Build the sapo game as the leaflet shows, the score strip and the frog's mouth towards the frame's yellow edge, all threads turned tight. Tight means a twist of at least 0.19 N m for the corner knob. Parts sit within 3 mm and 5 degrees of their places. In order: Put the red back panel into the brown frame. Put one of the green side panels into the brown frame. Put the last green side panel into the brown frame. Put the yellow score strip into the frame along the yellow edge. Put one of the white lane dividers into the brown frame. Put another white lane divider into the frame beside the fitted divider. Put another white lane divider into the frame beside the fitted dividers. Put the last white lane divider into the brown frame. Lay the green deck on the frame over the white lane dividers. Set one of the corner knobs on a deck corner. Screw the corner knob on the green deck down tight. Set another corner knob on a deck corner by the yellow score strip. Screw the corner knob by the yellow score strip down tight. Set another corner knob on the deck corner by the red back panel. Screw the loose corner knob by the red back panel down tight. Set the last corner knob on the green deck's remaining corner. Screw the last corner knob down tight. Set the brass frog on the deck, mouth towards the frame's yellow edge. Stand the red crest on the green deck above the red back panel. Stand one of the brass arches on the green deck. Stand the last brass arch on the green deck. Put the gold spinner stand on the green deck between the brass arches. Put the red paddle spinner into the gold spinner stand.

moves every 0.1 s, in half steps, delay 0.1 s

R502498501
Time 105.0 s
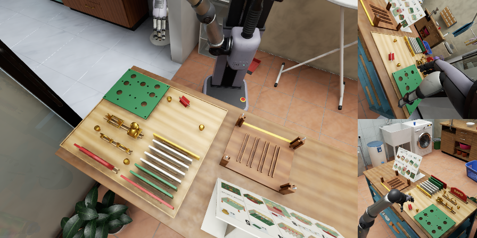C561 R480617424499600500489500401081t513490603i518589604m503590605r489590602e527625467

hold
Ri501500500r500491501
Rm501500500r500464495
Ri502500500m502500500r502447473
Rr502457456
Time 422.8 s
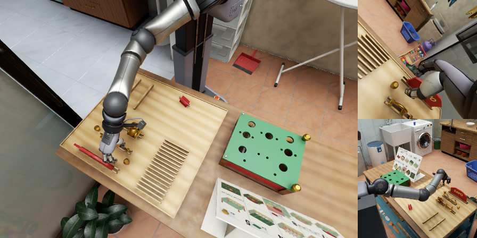C561 R439653303500600500451500413040t512513604i520565605m505566605r492534555e461610398

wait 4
R504500500
hold
hold
hold
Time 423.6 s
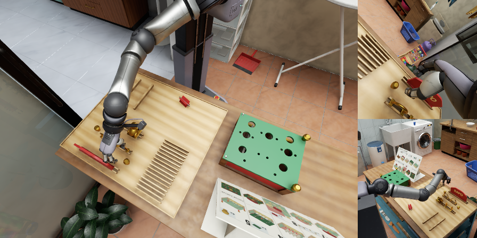C561 R439653302500600500451500413040t512513604i520565605m505566605r492534555e461610398

hold
R503516499500502500500
R504534495
R504552495
R503560497e514518491
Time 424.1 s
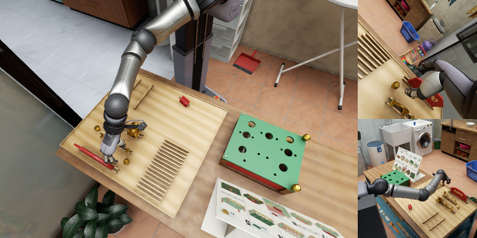C561 R439655302500600500451500413040t512513604i520565605m505566605r492534555e462610397

R503562499
R502564501
R504564501
R504564501
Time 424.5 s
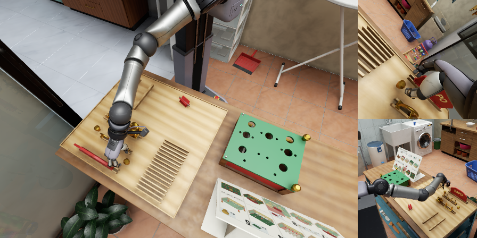C561 R440665302500600500451500413040t512513604i520565605m505566605r492534555e464613396

R502560501
R502552501
R502534501
R502518501
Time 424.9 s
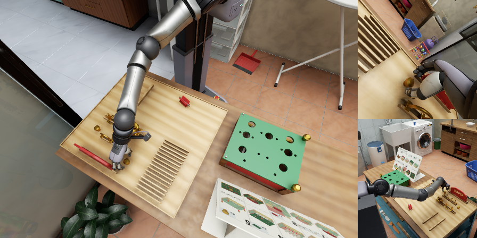C561 R440675302500600501451501413040t512513604i520565605m505566605r492534555e466615394

hold
hold
hold
Rt501504500i500496500m500496500
Rt501505500i500495500m500495500
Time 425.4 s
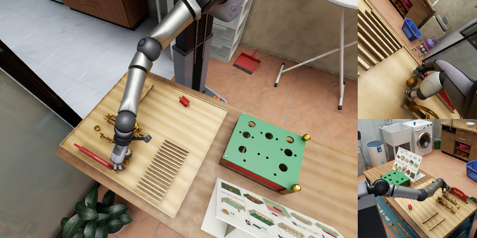C561 R440677302500600500451500413040t512513604i520565605m505566605r492534555e467616393

Ri500495500m500495500
Rt500504500i500495500m500495500
Ri500495500m500495500
Rt500503500i500495500m500495500
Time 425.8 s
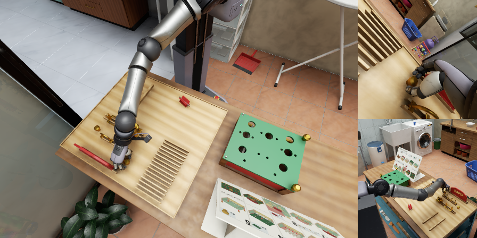C561 R440677301500600500451500413030t513518604i520560605m505560605r492534555e467616393

Rt500503500i500494500m500495500
Rt500503500i500494500m500495500
Rt500504500i500494500m500495500
Rt500501500i500498499m500499499
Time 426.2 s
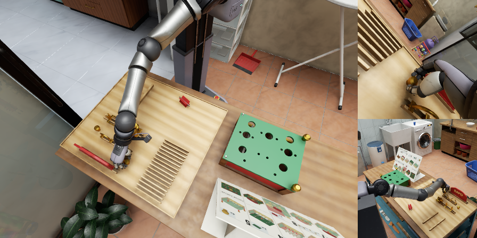C561 R440677301500600500451500413021t513520604i520553606m505554606r492534555e467616393

Rt500508498i499497498m500497498r500500499
Rt501514496i498494497m500495497r500500497
Rt502518495i498492498m500493497
hold
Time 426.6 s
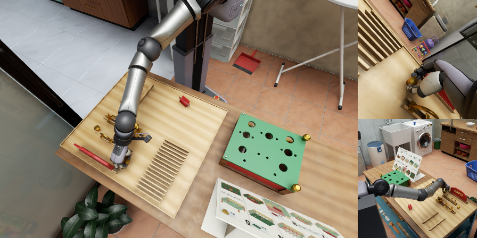C561 R439677302500600500451500413019t513521604i520552605m505553605r492534554e467616393

R504492501i499491497m500492497r500500498
R504478501r500500498
R504458501r500500498
R502432501e485484511
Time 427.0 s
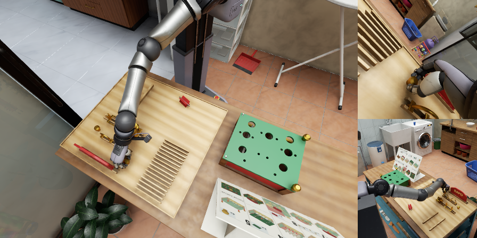C561 R440677302500600500451500413018t513522604i520552605m505553605r492534551e466616394

R501412503t501516495r500500498e483482515
R501398503
R501392503
R503392503r500501498
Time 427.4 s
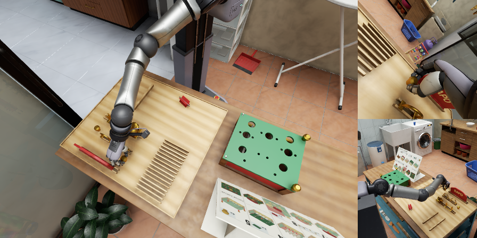C561 R440665302500600500451500413018t513522604i520552605m505553605r492534549e464613396

R504396501
R504410501
R502430501
R502456501r500501499
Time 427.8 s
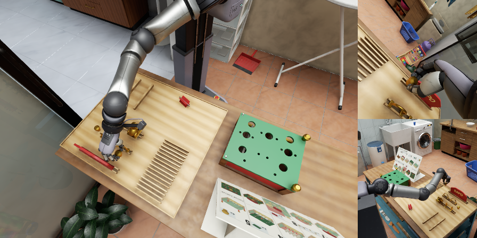C561 R440649302500600500451500413018t513522604i520552605m505553605r492535547e461609397

R502476501
hold
hold
R504496501
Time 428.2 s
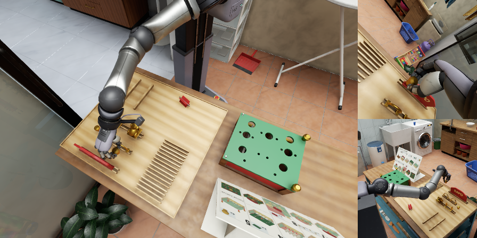C561 R439644302500600500451500413018t513522604i520552605m505553605r492536547e461607397

hold
hold
B501500500
B506503496
B516509490
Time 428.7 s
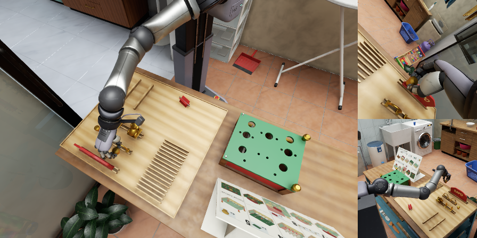C561 R440644302500600500451500413018t513522604i520552605m505553605r492536547e461607396

B528516482
B538522476
B547526470
B553529466
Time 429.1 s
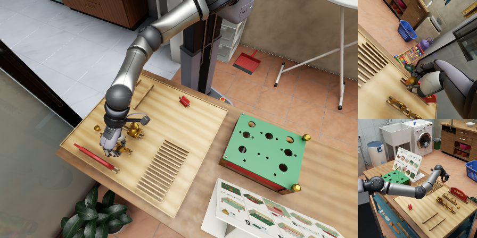C561 R444644303500600500446500416018t513522604i520552605m505553605r492536547e469607397

B557531464
B558531463
B556530464
B551528467
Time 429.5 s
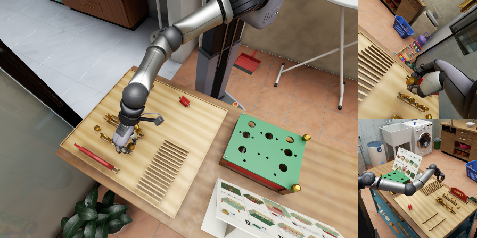C561 R453644306500600500437500422018t513522604i520552605m505553605r492536547e487607396

B544525472
B535520477
B525514484
B513507492
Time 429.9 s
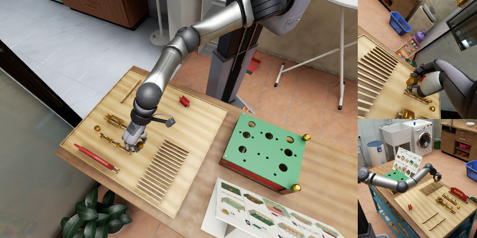C561 R460644307500600500431500427018t513522604i520552605m505553605r492536547e502607394

hold
hold
hold
hold
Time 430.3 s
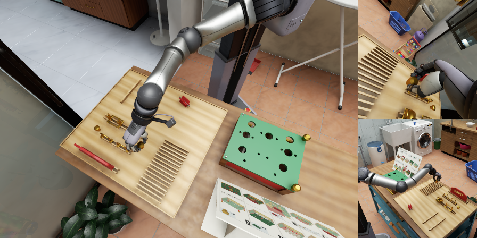C561 R460644307500600500431500428018t513522604i520552605m505553605r492536547e505607394

hold
hold
hold
hold
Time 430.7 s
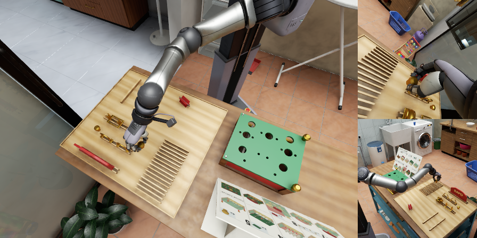C561 R461644307500600500431500428018t513522604i520552605m505553605r492536547e505607394

hold
R506498500
R526498499500504500500
R551500496500510500500
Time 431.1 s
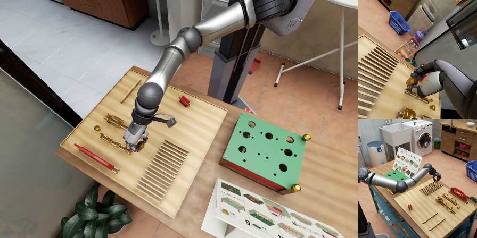C561 R461644307500600500431500428018t513522604i520552605m505553605r492536547e505607394

R585500492500516500500
R614500489500522500500
R635502488500524500500
R644502487500526500500e505506487
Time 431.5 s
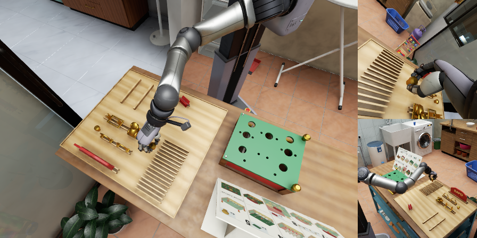C561 R473644306500600500425500434018t513522604i520552605m505553605r492536547e505608396

R649502487500526500500
R650502485501528498500
R650502485501528498500
R650502485501528498500
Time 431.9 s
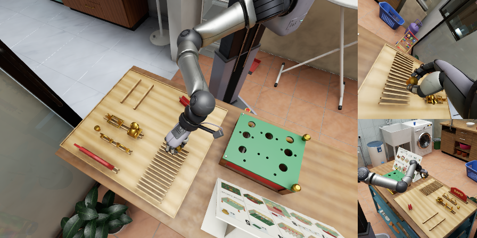C561 R496645303500600500416500445018t513522604i520552605m505553605r492536547e505609393

R650500485500528500500
R649502487502528501500
R647500486502528501500
R639502490502526501500
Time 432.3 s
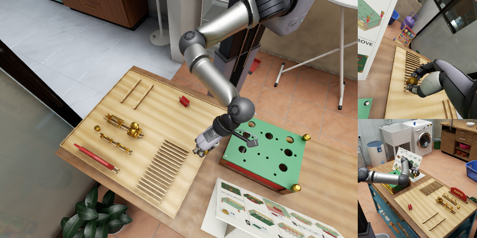C561 R520646301500600500409500458018t513522604i520552605m505553605r492536547e507602382

R610510493500522500500
R579516496500516500500
R545516500501510498500
R523510501501506498500
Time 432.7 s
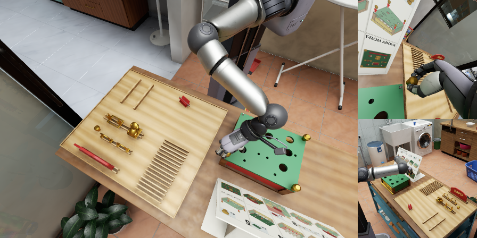C561 R536647299499600500405500469018t513522604i520552605m505553605r492536547e514586367

hold
hold
hold
hold
hold
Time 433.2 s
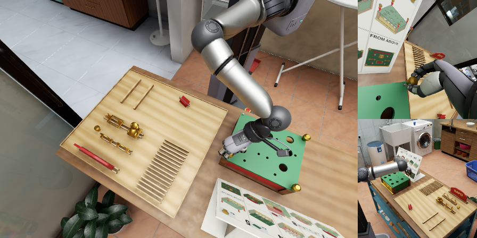C561 R538649299500600500404500471018t513522604i520552605m505553605r492536547e516582364

hold
hold
R499498502
hold
hold
R501498503
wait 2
R500506504
R498516506
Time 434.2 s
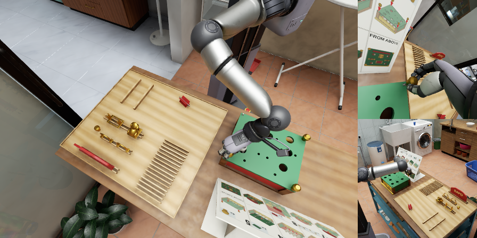C561 R538649299500600500404500471018t513522604i520552605m505553605r492536547e516582364

R495522509
R495524509
hold
R500510504
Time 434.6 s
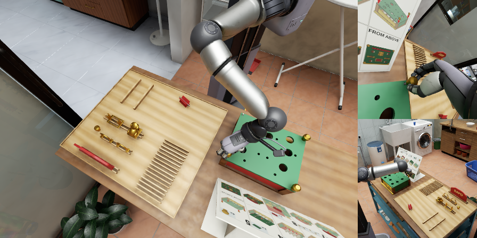C561 R537652300500600501404501470018t513522604i520552605m505553605r492536547e516583364

R501502503
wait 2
R502498501
R503500499
R503504499
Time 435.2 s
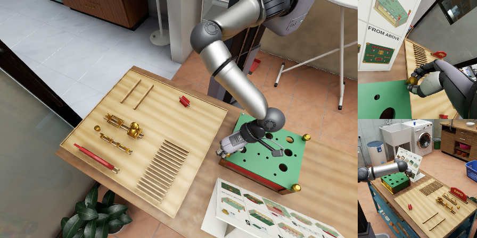C561 R537653301500600500404500470018t513522604i520552605m505553605r492536547e516583364

R502508501
R502510501
R501512503
hold
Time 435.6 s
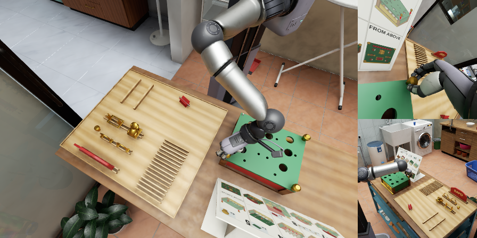C561 R537654300500600500404500470018t513522604i520552605m505553605r492536547e517582364

hold
R502500501
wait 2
R502500501500516500500t502515496i498493498m500493498
R502500501500538500500t502514496m500494498
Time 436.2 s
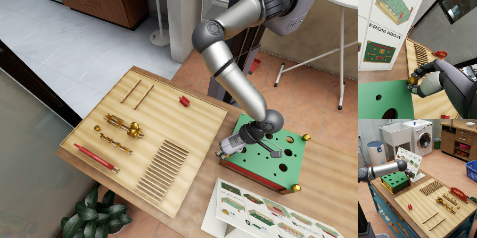C561 R537655301500600500404500471018t513522604i520552605m505553605r492536547e517582363

R501500503500574500500t502513496i499494498
R501500503500606500500t502513497
R501500503502628501500t501512497m500495498
R503500503502638501500i499495499
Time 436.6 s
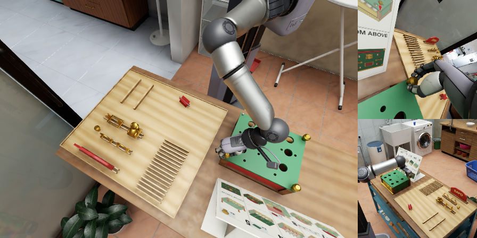C561 R537655301501600500400501510018t513522604i520552605m505553605r492536547e524577357

R503500503502642501500
R506500502502644501500
R506502502502644501500t502512497
R506502502500644500500
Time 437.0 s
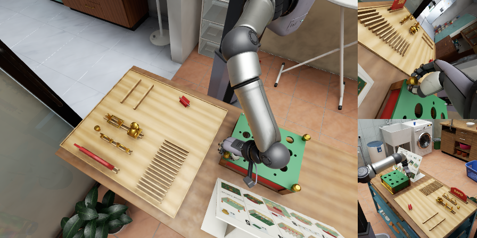C561 R537655301500600500435500576019t512522604i520552605m505553605r492536547e536578349

R506500502500642500500
R504500501500642500500
R504500501500642500500
R504500500500644500500
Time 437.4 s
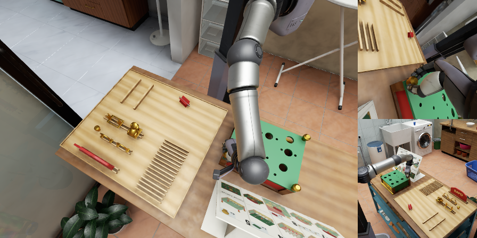C561 R537655301500600499506501600019t513522604i521552606m505554605r492536547e540584346

R504500500501644498500
R504500500501644498500
R504498500501644498500
R504498500501646498500
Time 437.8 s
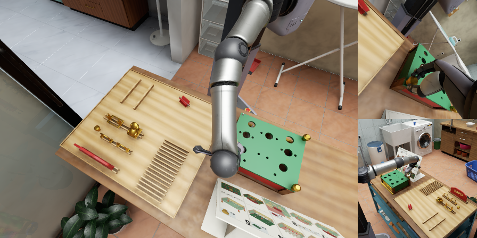C561 R537655301499600499573501568019t514522604i521553606m505553605r492536547e533586350

R504498500501646498500
R504500500501646498500
R505500498499644497500
R505498498498644499500
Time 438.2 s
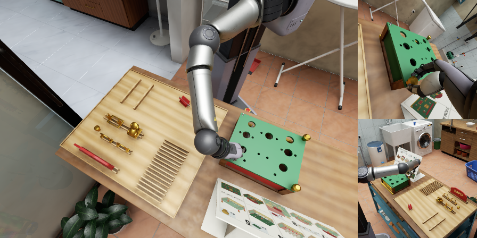C561 R537656301498600501600502497018t513522604i521553606m505554605r492536547e515587365

R505498498496640499500
R503498497496634499500
R503498497494602498500e475502563
R503496497494564498500
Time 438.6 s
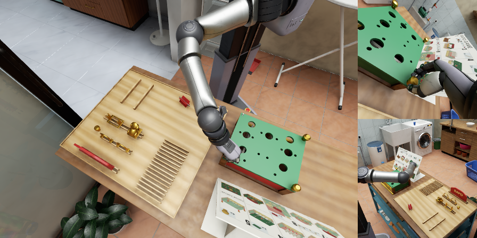C561 R537656301499600502571503430018t513522604i520552606m505554605r492536547e505594383

hold
hold
R504498500
hold
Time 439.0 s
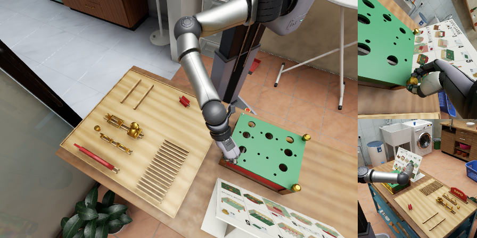C561 R537656301500600501556501417019t513522604i520552606m505553605r492536547e503593388

hold
R504498500500482500500t502511497m500496499
R504498500500462500500t501505499i499498499m500498499
R504500500499426502500t500499500i500501500m500501500
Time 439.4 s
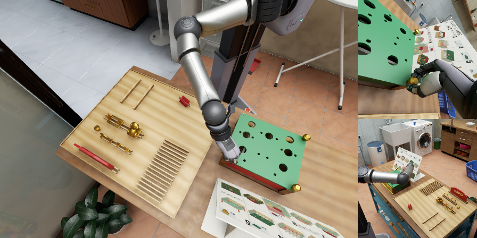C561 R537656301500600501559500420019t513522604i520552606m505554605r492536547e503594388

R504500501499396502500t499498500i500502500m500502500
R504500501498372499500t499497500i500503500m500503500
R502496501499360497500t499497500i500504500m500503500
R501494498497354497500i500503500m500503500
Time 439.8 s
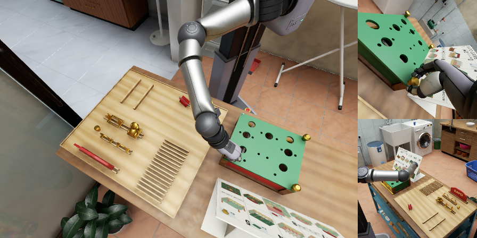C561 R537657301498600502592502461024t513519604i520555605m505556605r492536547e507593380

R501490498497352497500t500501500i500505500m500503500r500499504e602448364
R503490499497352497500i500503500e617470371
R504494500497352497500t500501500r500500505
R506496500499352497500r500499505
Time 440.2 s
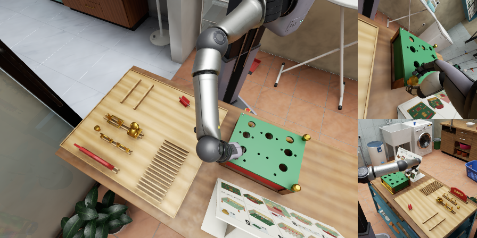C561 R537656301498600500593502538028t513519604i520560606m505559605r492535550e520585360

R506500502501352498500
R505500504503352499500r500499503
R502500505502352501500
R500500504502352501500
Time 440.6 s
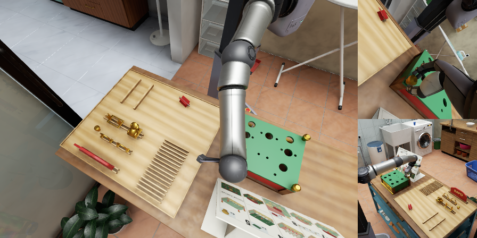C561 R537655301500600499538501592028t513519604i520560606m505559605r492534555e537586348

R499498504500352500500
R497498503500352500500
R497498501499352502500
R500496500499352502500
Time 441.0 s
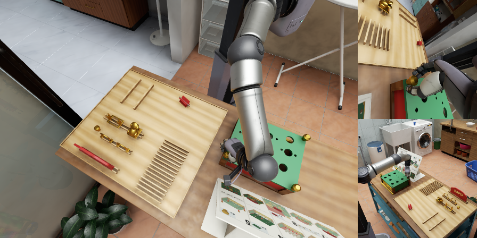C561 R537655301500600500461500592028t513519604i520560606m505559605r492534555e540581346

R502496501500352500500
R502496501498352499500
R502498501498352499500
R502498501498352499500
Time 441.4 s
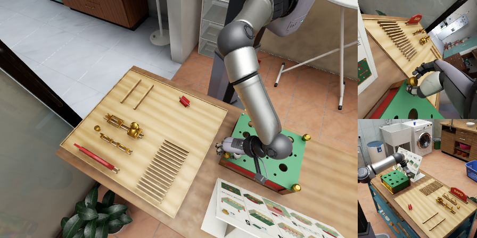C561 R536655301500600500407500537029t513519604i520560606m505559605r492534555e533575351

R504498500498356499500
R508498501498392499500
R510500502497434501500t499502500
Rt499503500
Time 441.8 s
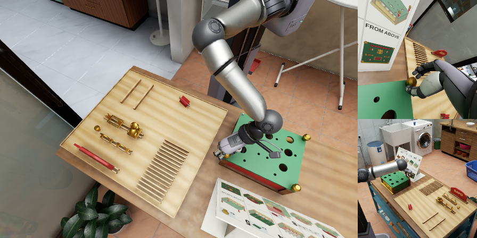C561 R536655301501600500405501468030t513518604i520560606m505559605r492534555e517581363

R506500500499490502500t500501500
hold
hold
R500498500500504500500t500503500i500496500m500497500
